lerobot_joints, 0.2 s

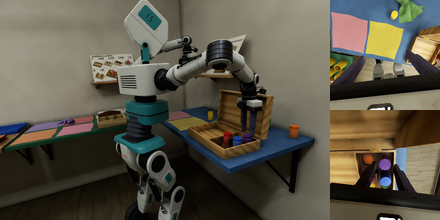R joints 37 112 -56 114 -80 67 -142, 277 -529 897, 0 0 -100, -53 -85 0, 55. L joints 128 4 -100 69 -52 98 -116, 441 -17 1162, 0 0 -100, 0 -100 0, 128. Torso joints 356. Base. Camera -562 -864 1234, 64 73 -23, 74 -67 -8
{"right_j1.pos": 36.8, "right_j2.pos": 112.1, "right_j3.pos": -56.5, "right_j4.pos": 113.7, "right_j5.pos": -80.0, "right_j6.pos": 67.5, "right_j7.pos": -142.4, "right_grip.pos": 43, "left_j1.pos": 128.1, "left_j2.pos": 3.7, "left_j3.pos": -100.2, "left_j4.pos": 68.5, "left_j5.pos": -52.1, "left_j6.pos": 97.7, "left_j7.pos": -116.1, "left_grip.pos": 100, "t1.pos": 355.8, "forward.pos": 0.0, "left.pos": 0.0, "turn_left.pos": 0.0}

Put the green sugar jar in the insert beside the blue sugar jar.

{"right_j1.pos": 38.9, "right_j2.pos": 116.7, "right_j3.pos": -54.0, "right_j4.pos": 114.3, "right_j5.pos": -76.2, "right_j6.pos": 70.9, "right_j7.pos": -142.5, "right_grip.pos": 43, "left_j1.pos": 128.1, "left_j2.pos": 3.8, "left_j3.pos": -100.2, "left_j4.pos": 68.6, "left_j5.pos": -52.1, "left_j6.pos": 97.6, "left_j7.pos": -116.0, "left_grip.pos": 100, "t1.pos": 355.8, "forward.pos": 0.0, "left.pos": 0.0, "turn_left.pos": 0.0}
